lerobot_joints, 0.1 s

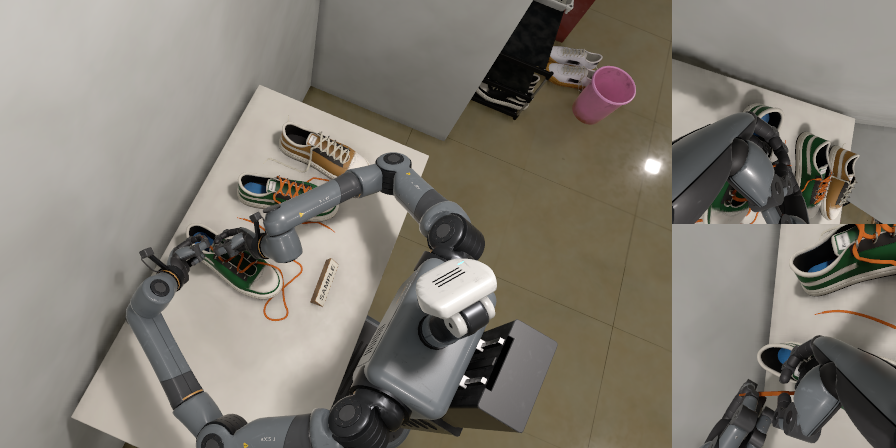R joints 43 41 -48 111 -154 70 -1, 584 17 153, 67 69 -27, 27 -57 -77, 4, tips 17 32 108, 25 60 109, 6 44 75, -13 40 66. L joints 47 43 -45 70 -70 63 -112, 604 14 185, -31 -94 -13, -53 5 85, 0, tips 17 -41 107, 24 -50 108, 6 -45 64, -14 -43 56. Torso joints 658. Base. Camera 238 274 1452, 8 -35 -93, -86 -50 11
{"right_j1.pos": 42.8, "right_j2.pos": 41.0, "right_j3.pos": -48.0, "right_j4.pos": 110.7, "right_j5.pos": -154.4, "right_j6.pos": 69.9, "right_j7.pos": -1.4, "right_grip.pos": 4, "right_thumb_x.pos": 16.7, "right_thumb_y.pos": 32.0, "right_thumb_z.pos": 107.7, "right_index_x.pos": 25.2, "right_index_y.pos": 60.4, "right_index_z.pos": 109.2, "right_middle_x.pos": 5.6, "right_middle_y.pos": 43.8, "right_middle_z.pos": 75.0, "right_ring_x.pos": -13.1, "right_ring_y.pos": 40.2, "right_ring_z.pos": 66.5, "left_j1.pos": 46.8, "left_j2.pos": 43.2, "left_j3.pos": -44.7, "left_j4.pos": 70.3, "left_j5.pos": -69.5, "left_j6.pos": 63.2, "left_j7.pos": -112.0, "left_grip.pos": 0, "left_thumb_x.pos": 16.9, "left_thumb_y.pos": -40.5, "left_thumb_z.pos": 107.3, "left_index_x.pos": 24.2, "left_index_y.pos": -49.5, "left_index_z.pos": 108.3, "left_middle_x.pos": 5.6, "left_middle_y.pos": -45.3, "left_middle_z.pos": 63.6, "left_ring_x.pos": -13.5, "left_ring_y.pos": -42.6, "left_ring_z.pos": 56.1, "t1.pos": 658.3, "forward.pos": 0.0, "left.pos": 0.0, "turn_left.pos": 0.0}

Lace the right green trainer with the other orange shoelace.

{"right_j1.pos": 43.6, "right_j2.pos": 39.2, "right_j3.pos": -48.5, "right_j4.pos": 108.2, "right_j5.pos": -154.9, "right_j6.pos": 69.4, "right_j7.pos": -1.7, "right_grip.pos": 3, "right_thumb_x.pos": 16.7, "right_thumb_y.pos": 32.5, "right_thumb_z.pos": 106.9, "right_index_x.pos": 25.4, "right_index_y.pos": 60.6, "right_index_z.pos": 109.3, "right_middle_x.pos": 5.6, "right_middle_y.pos": 43.8, "right_middle_z.pos": 75.1, "right_ring_x.pos": -13.3, "right_ring_y.pos": 40.5, "right_ring_z.pos": 66.2, "left_j1.pos": 46.8, "left_j2.pos": 43.2, "left_j3.pos": -44.7, "left_j4.pos": 70.3, "left_j5.pos": -69.5, "left_j6.pos": 63.2, "left_j7.pos": -112.1, "left_grip.pos": 0, "left_thumb_x.pos": 18.2, "left_thumb_y.pos": -45.0, "left_thumb_z.pos": 105.2, "left_index_x.pos": 24.2, "left_index_y.pos": -45.0, "left_index_z.pos": 105.4, "left_middle_x.pos": 5.6, "left_middle_y.pos": -45.4, "left_middle_z.pos": 63.6, "left_ring_x.pos": -13.4, "left_ring_y.pos": -42.4, "left_ring_z.pos": 56.4, "t1.pos": 658.3, "forward.pos": 0.0, "left.pos": 0.0, "turn_left.pos": 0.0}
